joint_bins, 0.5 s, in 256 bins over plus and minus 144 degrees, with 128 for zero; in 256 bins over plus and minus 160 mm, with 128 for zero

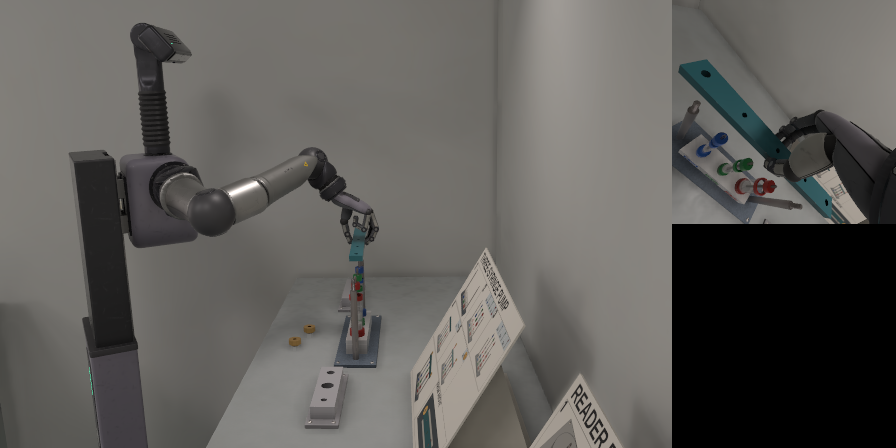R joints 108 95 85 126 -115 -82 59, 422 -350 241, 0 0 -100, 88 -48 -1, 23, tips 12 21 104, 20 56 105, 5 57 105, -8 36 47. Torso joints 809. Base. Camera -210 -1712 604, 38 90 -21, 92 -40 -4

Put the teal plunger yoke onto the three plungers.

126 130 126 130 126 131 129 27 128 128 128 128 128 128 128 128 128 128 128 128 128 128 128 128
